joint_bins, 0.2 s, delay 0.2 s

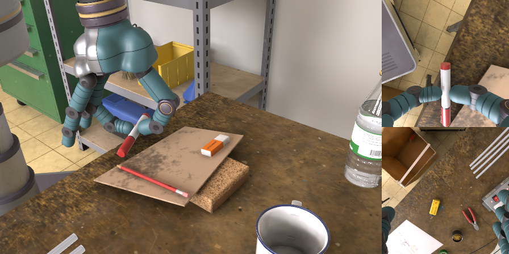R joints -24 57 -12 82 -12 49 -64, 752 31 372, 0 0 -100, 0 100 0, 202, tips 0 -119 232, 37 116 235, 0 116 235, -37 116 235. L joints -7 103 -54 135 -30 -61 -77, 230 429 15, 5 13 -99, 35 93 14, 11, tips 0 22 207, 37 -146 221, 0 -18 209, -37 -145 222. Torso joints 349. Camera 872 496 436, -84 6 -54, 9 100 -3

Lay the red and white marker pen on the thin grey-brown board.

128 128 128 128 128 128 128 255 128 128 128 128 128 128 128 128 128 128 128 128 127 125 126 132 125 127 127 0 128 128 128 128 130 129 128 129 128 128 132 130 128
